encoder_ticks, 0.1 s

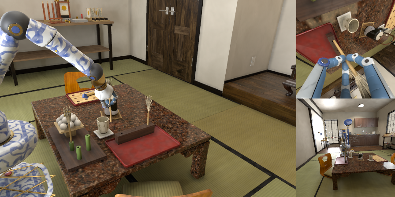R joints 31 28 22 109 34 30 -84, 585 -10 590, 40 36 -84, 62 57 54, 5, tips 0 -8 145, 10 5 146, -10 5 146. Torso joints 159. Base. Camera 150 -1015 1099, 51 76 -40, 83 -55 2
2405,2364,2301,3287,2436,2388,1098,5,0,-8,145,10,5,146,-10,5,146,159,0,0,2048

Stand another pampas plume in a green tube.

2458,2358,2332,3294,2420,2464,1002,0,0,-3,143,-1,1,140,0,1,140,159,0,0,2048
